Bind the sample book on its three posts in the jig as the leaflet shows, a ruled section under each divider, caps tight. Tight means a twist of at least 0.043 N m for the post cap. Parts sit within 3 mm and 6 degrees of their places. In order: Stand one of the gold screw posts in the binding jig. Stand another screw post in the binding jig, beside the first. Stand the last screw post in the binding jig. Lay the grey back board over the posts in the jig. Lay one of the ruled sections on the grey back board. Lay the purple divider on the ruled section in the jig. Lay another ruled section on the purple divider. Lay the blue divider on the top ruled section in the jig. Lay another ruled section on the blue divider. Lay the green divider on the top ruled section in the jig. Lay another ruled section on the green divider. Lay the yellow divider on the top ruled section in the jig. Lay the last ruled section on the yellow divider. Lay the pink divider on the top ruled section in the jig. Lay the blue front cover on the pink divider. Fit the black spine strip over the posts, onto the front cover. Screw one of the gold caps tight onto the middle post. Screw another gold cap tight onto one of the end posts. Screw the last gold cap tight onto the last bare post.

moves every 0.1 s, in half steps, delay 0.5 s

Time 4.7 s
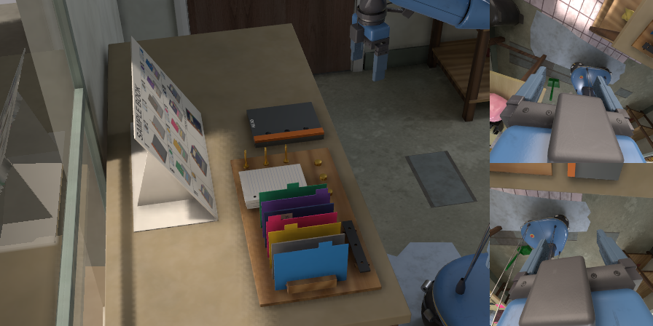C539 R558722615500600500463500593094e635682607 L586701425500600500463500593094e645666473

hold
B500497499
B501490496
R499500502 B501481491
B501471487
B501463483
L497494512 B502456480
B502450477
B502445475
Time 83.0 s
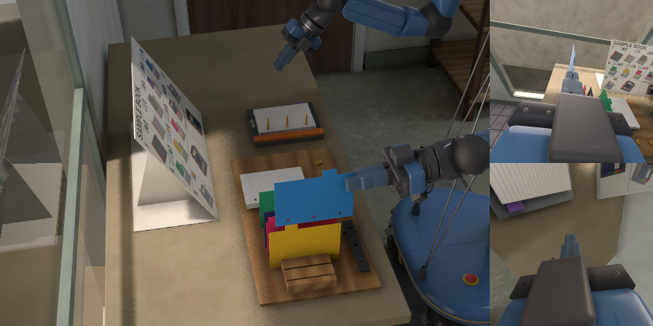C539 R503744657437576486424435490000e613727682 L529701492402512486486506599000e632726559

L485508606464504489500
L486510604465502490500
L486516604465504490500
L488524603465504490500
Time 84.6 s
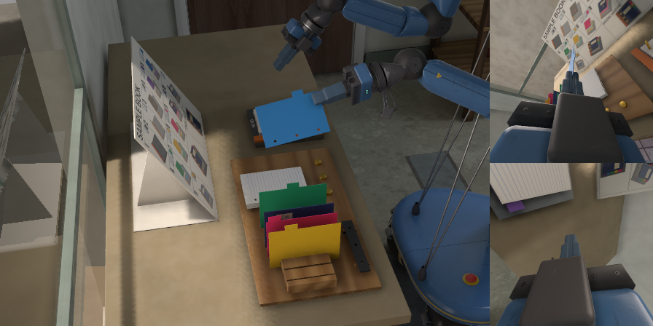C539 R503744657437576486424435490000e613727682 L522719580405521477509589546000e653730579

L496554584475504507500
L495552580475502507500
L494544569482502505500
L494532557489502503500
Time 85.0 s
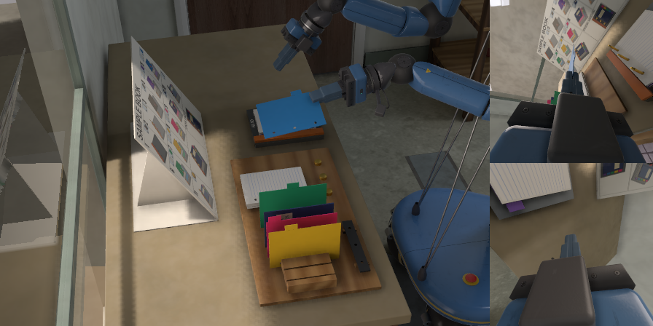C539 R503744657437576486424435490000e613727682 L522732600404514475508596526000e649730579

R500500500500498500500 L495524544493502502500
L496518534
L497512524
L497506518
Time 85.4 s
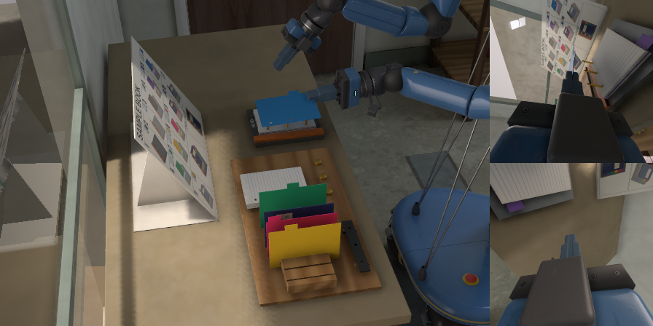C539 R503744657437576486424435490000e613727682 L521744620403503475502600506000e640729586

L499502510
hold
hold
L501502498499500498500
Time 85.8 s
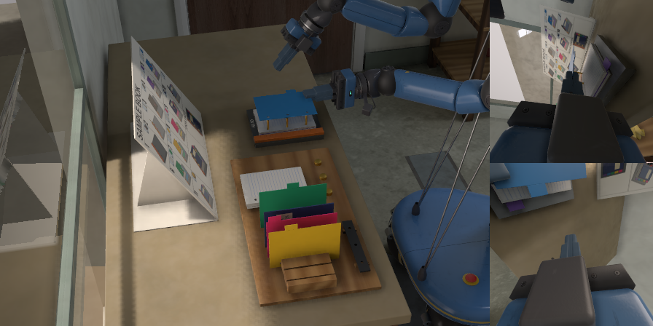C539 R503745657437576485424436489000e613727682 L520750630403499475499600500000e634728593

L501506496
L501508498
L500508500
L500508500
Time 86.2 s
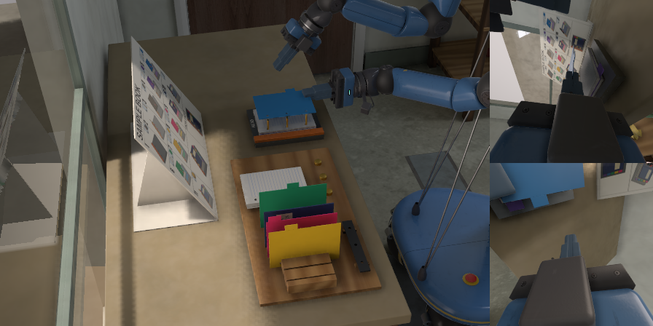C539 R503745657437576485424436489000e613727682 L520751633403500476500600500000e632727595

L500508500
L500508500
L500508500
L500510500
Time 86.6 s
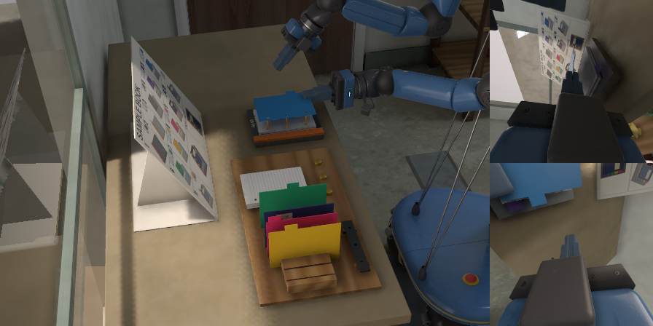C539 R503745657437576485424436489000e613727682 L520753632403501476501600500000e632727595

L500510500
hold
hold
hold
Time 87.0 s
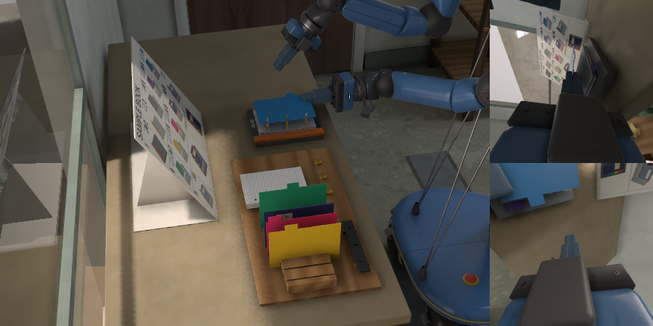C539 R503745657437576485424436489000e613727682 L520755632403501476501600500000e632727595

L501502498500500494500
L501504498502500486500
L500502500503500484500
L500502500502500486512
L500502500503500490500
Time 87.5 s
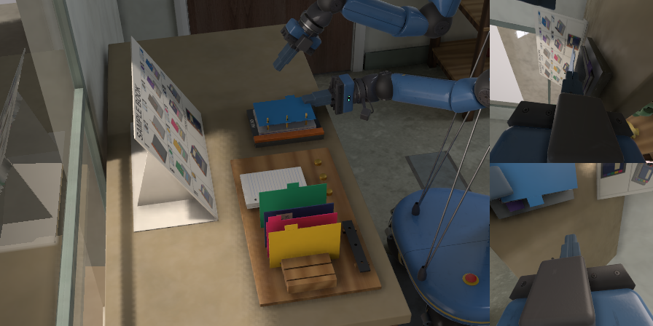C539 R503745657437576485424436489000e613727682 L520756632403501476501600500000e631727596

L500500500501500496500
hold
hold
hold
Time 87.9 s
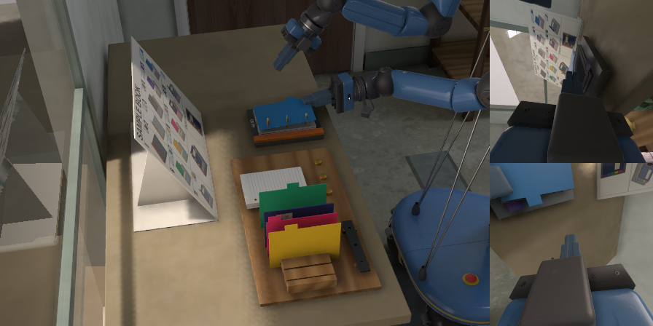C539 R503745657437576485424436489000e613727682 L520757632403509476509600501000e632727595

hold
hold
L509500513500506500500
L517500526500512500500
